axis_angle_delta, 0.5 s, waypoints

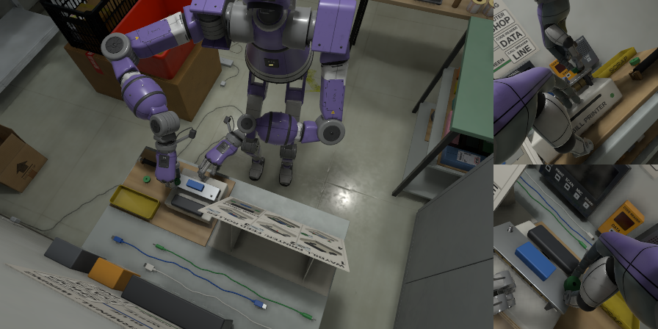R 527 -240 109, 0 -2 -100, 100 5 -1, 12, tips 16 28 124, 15 65 126, 7 44 68, -10 40 60. L 446 -152 52, 45 -26 -85, -73 44 -52, 60, tips 15 -9 124, 24 -85 126, 6 -85 125, -10 -40 66. Base. Camera 887 151 1086, -43 -15 -89, -22 97 -6

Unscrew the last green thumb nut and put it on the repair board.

right position: 0.0 0.0 -0.1; rotation: 0.02 0.01 1.00 44.4; gripper: 0.0; thumb: 0.0 0.9 -0.2; index: 0.2 -1.2 -0.3; middle: 0.0 0.0 -0.5; ring: 0.0 0.1 -0.4
left position: -0.1 0.1 -0.7; rotation: 0.47 0.88 0.09 1.3; gripper: 4.6; thumb: 0.0 0.0 0.0; index: 0.0 0.0 0.0; middle: -0.1 0.9 -0.1; ring: 0.0 0.0 0.0
base: 0.0 0.0 0.0
